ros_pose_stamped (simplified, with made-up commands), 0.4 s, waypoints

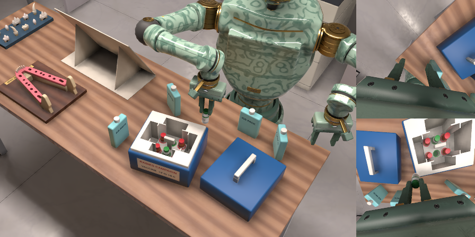R 520 -116 227, 7 2 -100, -5 -100 -3, 19. L 484 280 183, -1 -1 -100, 27 -96 0, 54. Base. Camera 1401 95 1215, -62 -22 -75, -34 94 0
right_pose: {position: {x: 0.5196, y: -0.1158, z: 0.2271}, orientation: {x: -0.999, y: 0.026, z: -0.033, w: 0.012}}
right_gripper: {position: 0.0191}
left_pose: {position: {x: 0.4844, y: 0.2801, z: 0.1835}, orientation: {x: 0.990, y: 0.138, z: -0.004, w: 0.002}}
left_gripper: {position: 0.0541}
base: {forward: 0.0000, left: 0.0000, turn_left: 0.000}

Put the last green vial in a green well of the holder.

right_pose: {position: {x: 0.5644, y: -0.2144, z: 0.2061}, orientation: {x: -1.000, y: 0.025, z: -0.012, w: -0.002}}
right_gripper: {position: 0.0142}
left_pose: {position: {x: 0.4843, y: 0.2804, z: 0.1836}, orientation: {x: 0.990, y: 0.138, z: -0.004, w: 0.002}}
